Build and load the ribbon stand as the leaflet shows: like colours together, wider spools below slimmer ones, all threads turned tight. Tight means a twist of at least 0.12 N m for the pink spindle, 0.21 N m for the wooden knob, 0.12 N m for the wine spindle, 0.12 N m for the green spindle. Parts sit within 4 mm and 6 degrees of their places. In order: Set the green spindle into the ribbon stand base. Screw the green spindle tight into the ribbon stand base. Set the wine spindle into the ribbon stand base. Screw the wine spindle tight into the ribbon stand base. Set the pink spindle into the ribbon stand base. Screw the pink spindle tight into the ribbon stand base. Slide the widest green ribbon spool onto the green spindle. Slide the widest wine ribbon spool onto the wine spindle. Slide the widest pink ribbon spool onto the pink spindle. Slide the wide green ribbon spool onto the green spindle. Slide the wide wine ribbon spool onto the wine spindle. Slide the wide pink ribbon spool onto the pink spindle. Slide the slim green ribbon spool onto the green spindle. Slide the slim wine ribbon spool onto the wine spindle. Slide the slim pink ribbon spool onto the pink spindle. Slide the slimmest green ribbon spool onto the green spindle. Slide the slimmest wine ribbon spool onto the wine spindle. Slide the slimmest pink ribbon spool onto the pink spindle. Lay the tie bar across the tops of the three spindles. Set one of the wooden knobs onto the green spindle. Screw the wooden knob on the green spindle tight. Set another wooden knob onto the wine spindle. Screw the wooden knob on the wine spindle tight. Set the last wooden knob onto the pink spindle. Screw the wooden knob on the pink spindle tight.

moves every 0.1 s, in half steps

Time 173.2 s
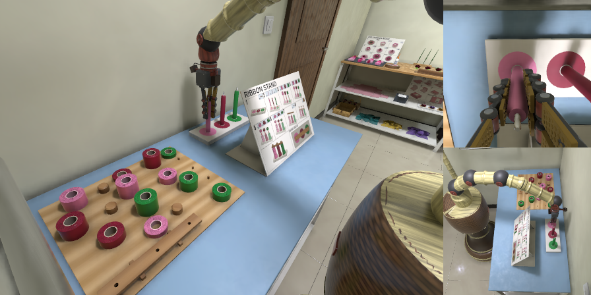C534 R490593456500600500562500579019e550479381

hold
hold
hold
R503496496
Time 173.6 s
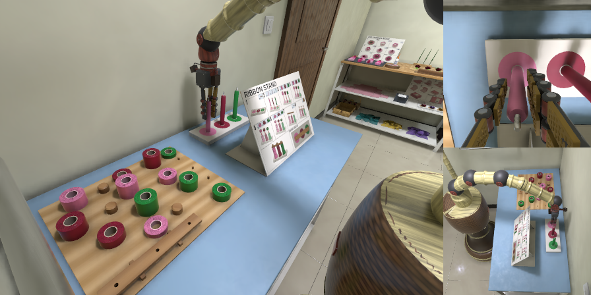C534 R490593456500600500562500578033e550479381

hold
hold
hold
R501476497
R501454497500500500534
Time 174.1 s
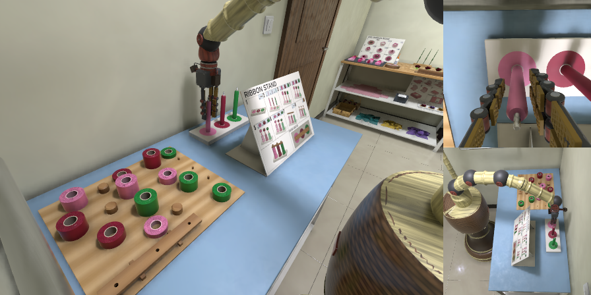C534 R490592456500600499562500578036e550478381

R501418497
R502398495500498500500
R497392486500494500500
R491408471500488500500
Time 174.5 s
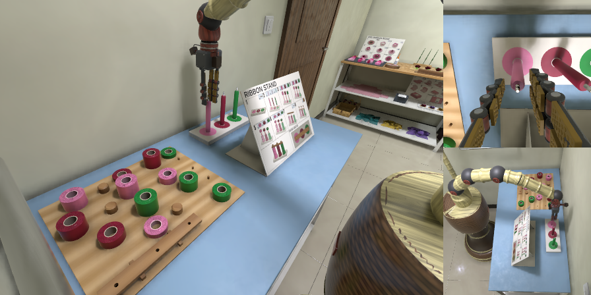C534 R490574455500600500561500579038e552469377

R480434443500474500500
R472460415500456500500
R466486396500434500500
R467502390499416498500
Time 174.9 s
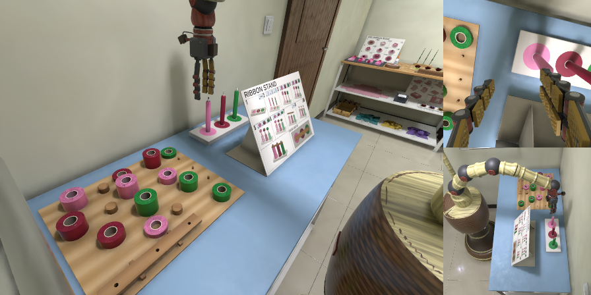C534 R485565440499600501535500594070e552458367

R468516392499408498500
R467524395500406500500
R467530395498404501500
R469530394497404499500
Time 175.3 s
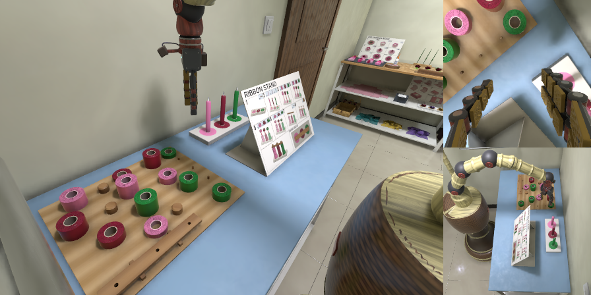C534 R477571418500600501470499595070e549454357

R468530396497404499500
R468532396498404501500
R468534396498404501500
R469532398498404501500
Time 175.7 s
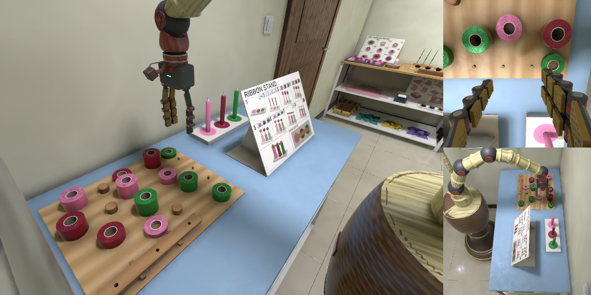C534 R470578397500600501416500554070e545453347

R469532398498404501500
R469532398498404501500
R471534397498406501500
R468530399498410501500
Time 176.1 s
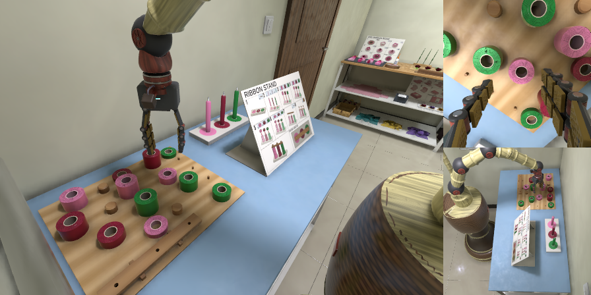C534 R463585376500600501401500489070e540454338

R471532402498424501500
R472530408498442501500
R478524423498464501500
R482518439498480501500
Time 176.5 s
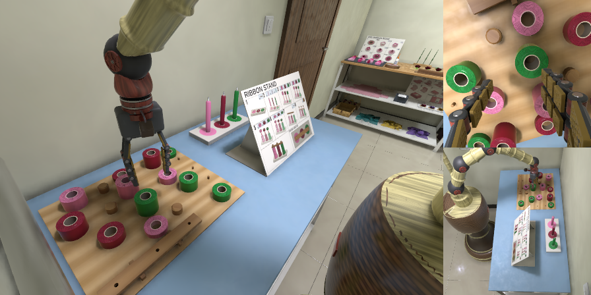C534 R457592357501600500415501448070e534457330

R489510458498492501500
R495506473
hold
hold
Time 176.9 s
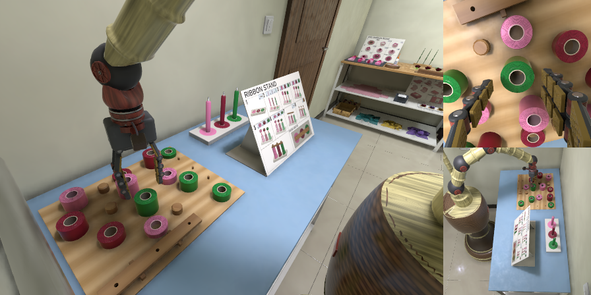C534 R455594351500600500417500445070e532458327

R503496501
hold
hold
hold
R504496503
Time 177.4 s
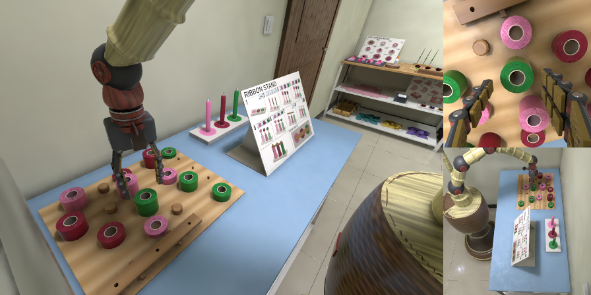C534 R455594351500600500417500445070e532458327

R505496504
hold
hold
hold
R503508501
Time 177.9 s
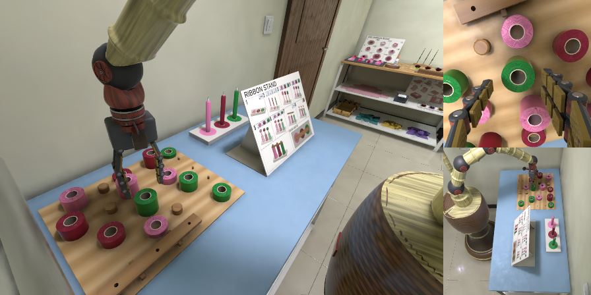C534 R455594351500600500416500445070e533458327

R501522502
R501542502500498500500
R500548500
R502542499
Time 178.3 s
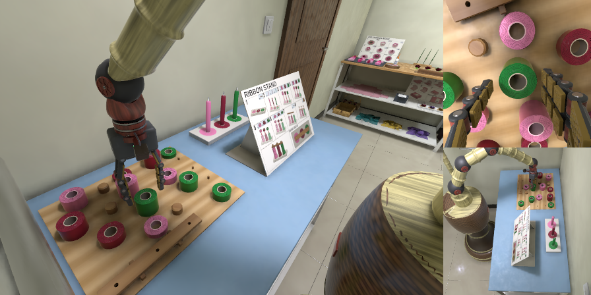C534 R454602351501600500417500444070e529463328

R502528499501500502478
R503514501
R504506500
R503500501
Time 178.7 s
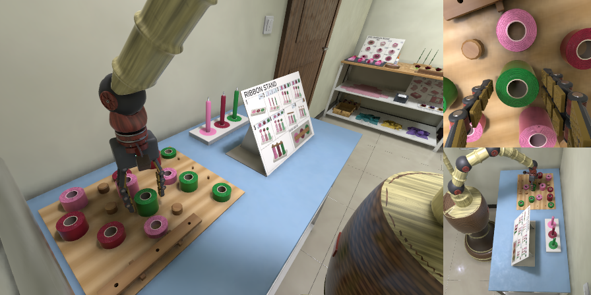C534 R454607351500600500417500444070e528465329

hold
hold
hold
hold
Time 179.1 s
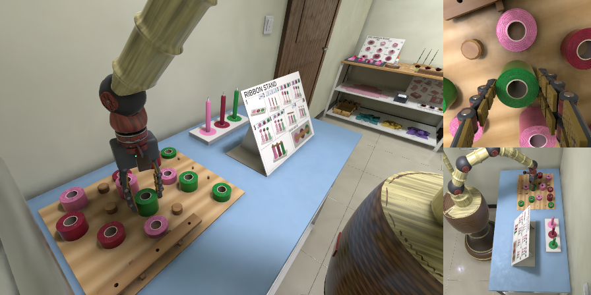C534 R454607351500600500417500444057e528465329

hold
R503478501500500500490
R505456504
R512430523
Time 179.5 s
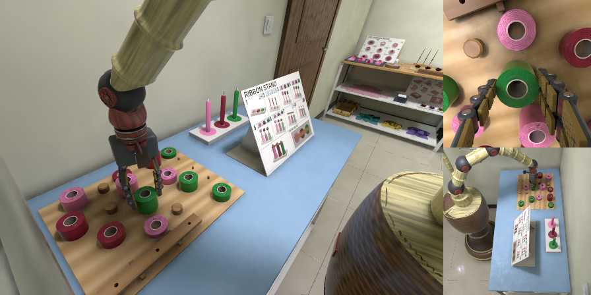C534 R454604352500600500417500444056e529463328

R524418544
R533422569
R542436584
R545450594
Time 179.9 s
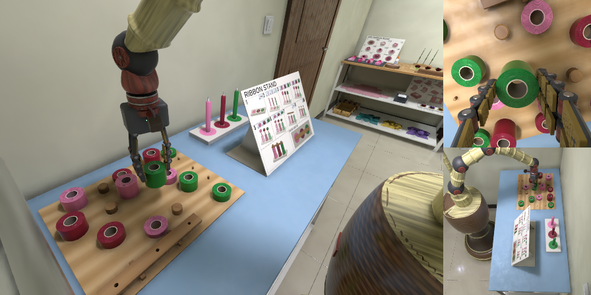C534 R461589364500600500417500444056e537454333

R545456599
R548462599
R549466598
R549466598
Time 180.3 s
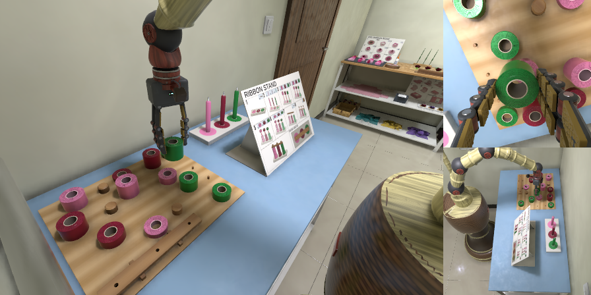C534 R470582384500600500417500444056e544451342

R548464599
R548464599
R548464599
R549466601
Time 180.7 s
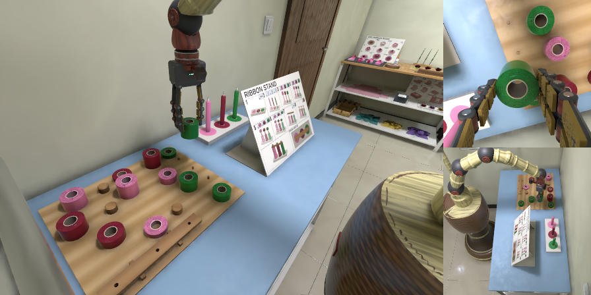C534 R479575404500600500417500444056e550450350

R549466601
R548466599
R549464598
R549464598
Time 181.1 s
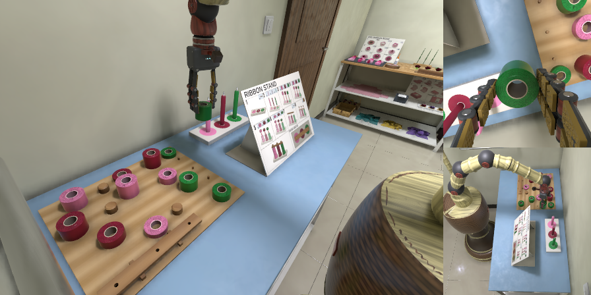C534 R489569425500600500417500444056e556451359

R548464599
R547466598
R547466598
R547466598
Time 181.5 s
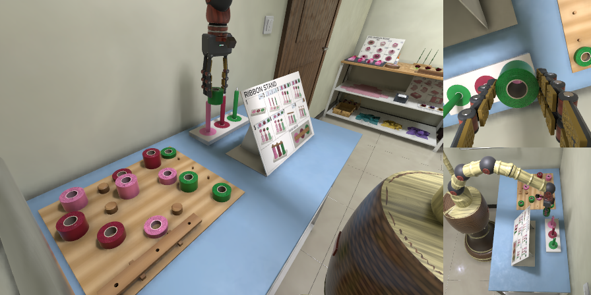C534 R499562445500600499417500444056e560454369

R547464598
R547466598
R548466597
R548468597
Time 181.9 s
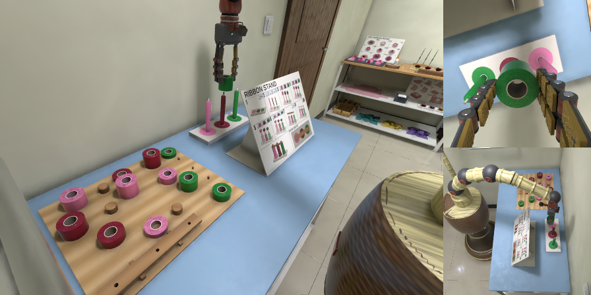C534 R508556466500600499417500444056e563461380

R547472598
R545486594
R542500589
R535518568
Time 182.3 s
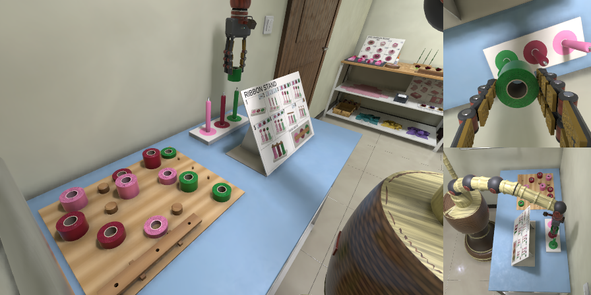C534 R517553486500600499417500444056e566476393

R524532544
R511532517
R504520503
R502506495
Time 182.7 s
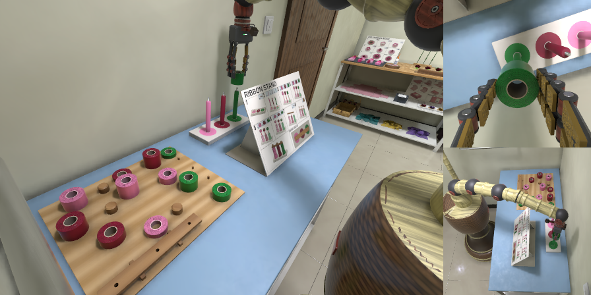C534 R521559493500600500417500444056e566484398

hold
hold
R503498496
R502500495
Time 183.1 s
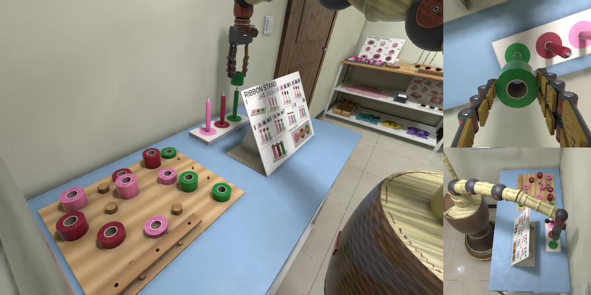C534 R521560493500600500417500444056e566485398

R502508492
R503516489
R504526491
R504532491
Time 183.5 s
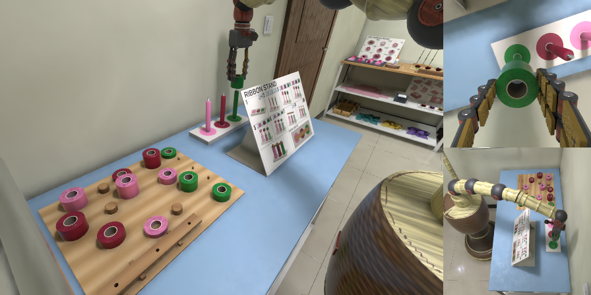C534 R521563492500600500417500444056e567484397

R504540491
R503544494
R502556495
R502572495
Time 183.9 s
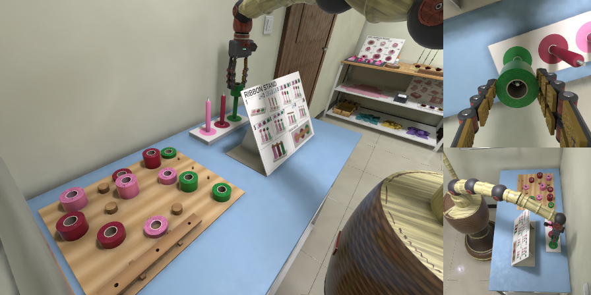C534 R521573492500600500417500444056e566487398

R502582495
R501582497
R501576497
R502572495
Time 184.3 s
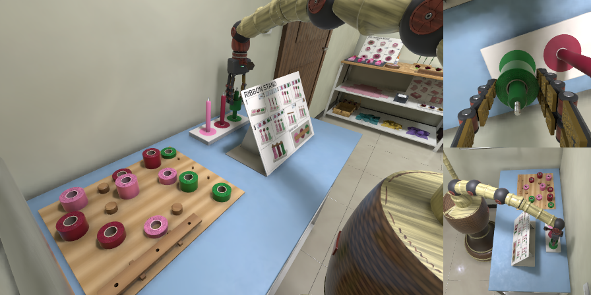C534 R521591492501600500417500444056e565496400

R502556495
R502540495
R502522495
R502512495
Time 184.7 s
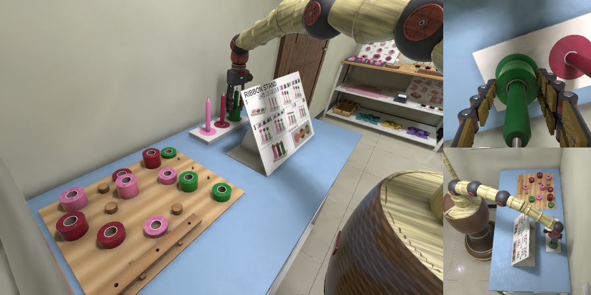C534 R521601492500600500417500444056e565501401

R503504496
hold
hold
R502498495500500500514
hold
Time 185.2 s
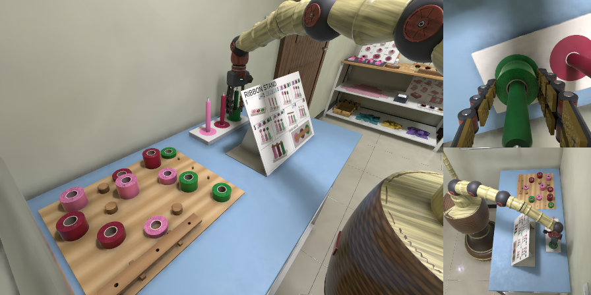C534 R521602492500600500417500444056e565501401

hold
hold
hold
hold
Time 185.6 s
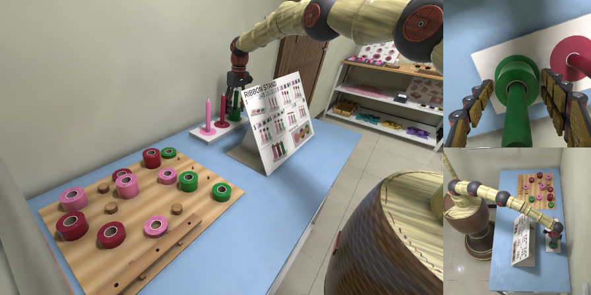C534 R521602492500600500417500444070e565501401

hold
hold
R503476496
R501452497
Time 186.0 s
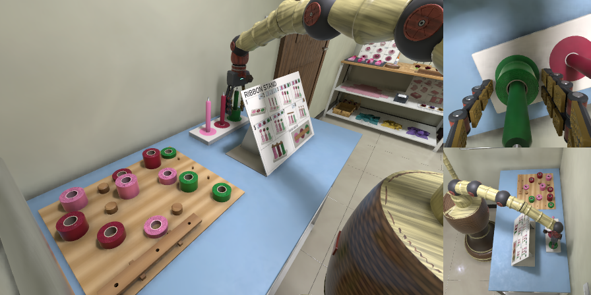C534 R521600492500600500417500444070e565501401

R501416497
R502396495
R500382496
R498384492
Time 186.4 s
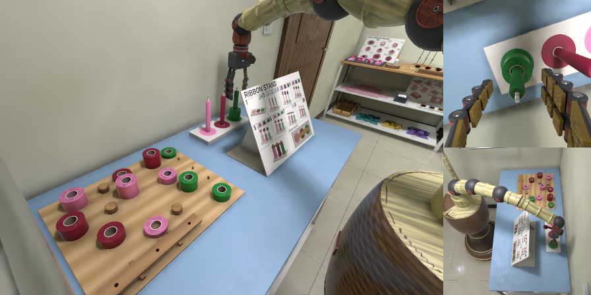C534 R521580492500600501417500444070e566490398

R486398478
R469414460
R449438437
R437456418
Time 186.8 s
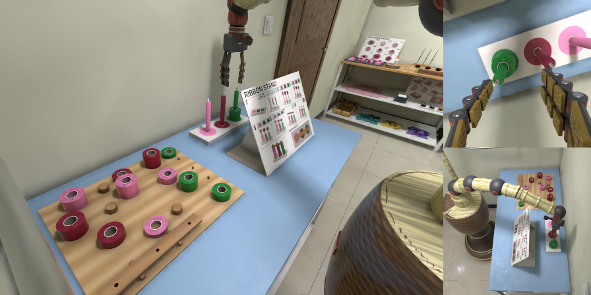C534 R513565483500600501417500444070e564478393

R431478408
R429488409498502501500
R428498410
R429504411
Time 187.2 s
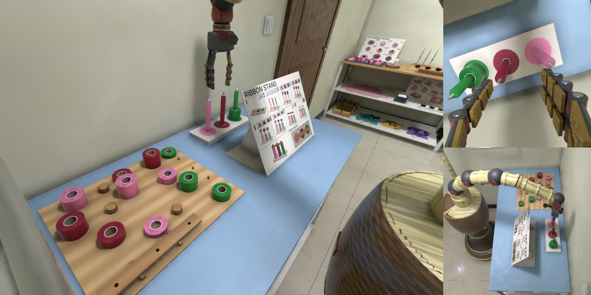C534 R498564465500600500416500445070e558468382

R429508409
R429510409500500500500
R429508409
R428510410
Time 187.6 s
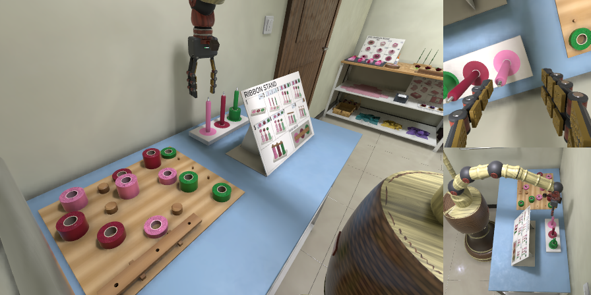C534 R484566447500600501416501445070e551464373

R430510410
R430512410
R430512410
R429516411
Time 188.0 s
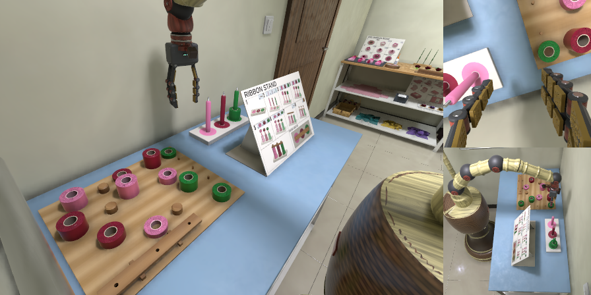C534 R469570429500600500416501445070e544463364

R430520413
R432526414498502501500
R435534415
R438542420
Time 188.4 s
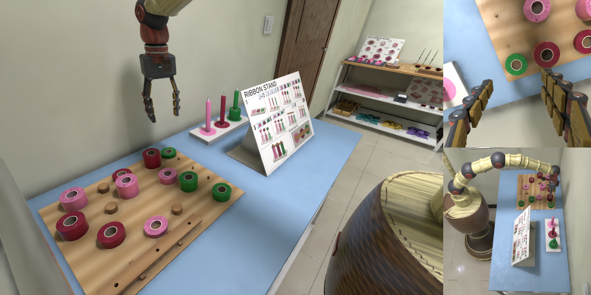C534 R454576412501600500416501446070e536466357

R444554428
R453562439
R470564457
R483556477
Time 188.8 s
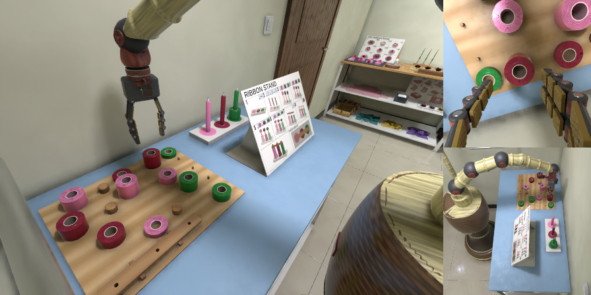C534 R445589401501600500416501446070e528474353

R494538489
R503524496
R504508498501500502500
R503500501
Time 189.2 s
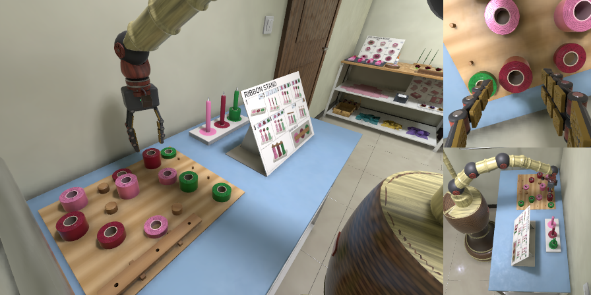C534 R444594400500600500416500446070e526478352

hold
hold
R505510502
R505522502
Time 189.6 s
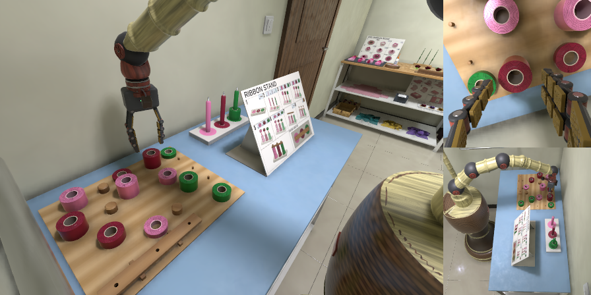C534 R444596400500600500416500446070e526478353

R506540503
R505546504
R505544502
R503528501501500502478
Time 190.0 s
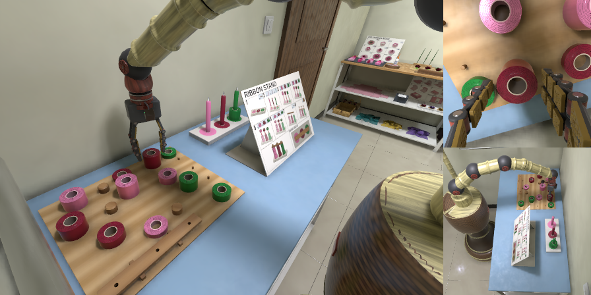C534 R444605401500600500416500446070e524484354

R504514500
R504506500
Re495532503
hold
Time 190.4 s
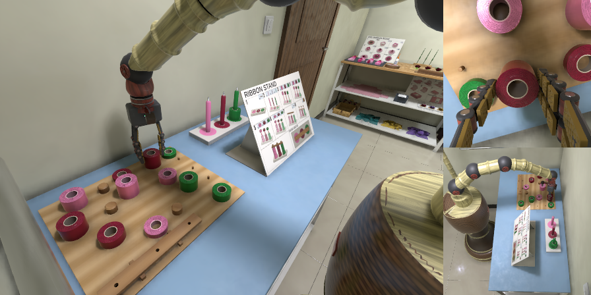C534 R444607401500600500416500446056e524485354

hold
hold
hold
hold
R502476499500500500490
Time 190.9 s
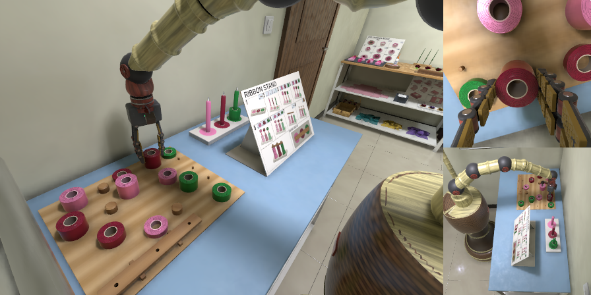C534 R444607401500600500416500446056e524485354

R503450501
R507414508
R518394515
R532390533
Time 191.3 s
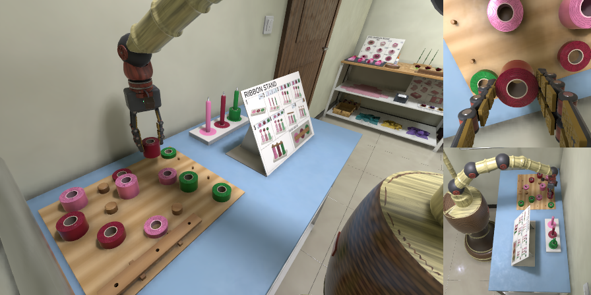C534 R445593402500600501416500446055e528476353

R546402550
R558418569
R566430578
R570438582
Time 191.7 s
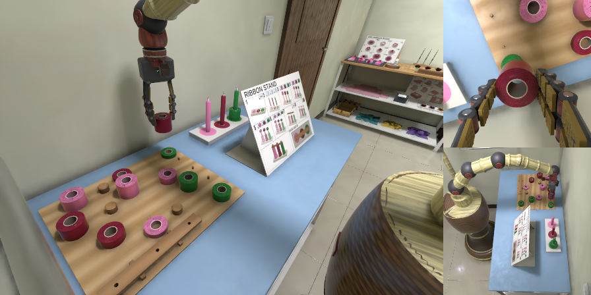C534 R456576414500600500416500446055e536467357

R573446583
R574450585
R574454585
R575456587
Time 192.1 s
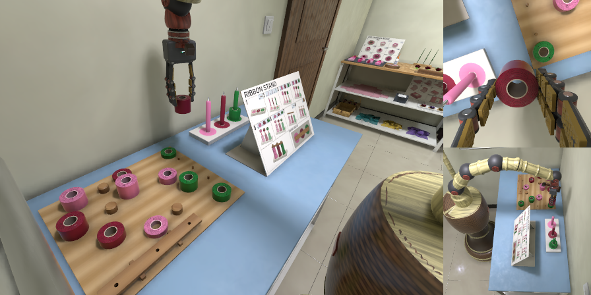C534 R471566432500600500416500446055e545463364

R575458587500500500500
R575458587
R574458585
R574460585
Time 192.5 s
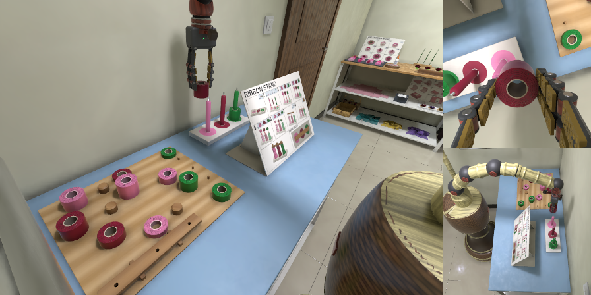C534 R486558450499600499416499446055e553462372

R574466585
R574476585
R569488581
R556508565
